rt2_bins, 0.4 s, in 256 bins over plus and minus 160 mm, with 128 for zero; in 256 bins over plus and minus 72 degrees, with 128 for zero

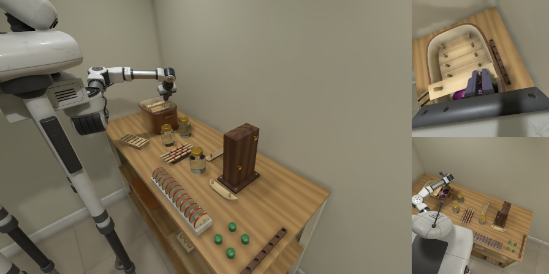R 783 285 1006, 16 57 -81, 96 -27 0, 9. Base. Camera 73 -778 1456, 61 60 -53, 68 -73 -4

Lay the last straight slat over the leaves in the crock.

0 128 126 118 128 128 128 255 128 128 128
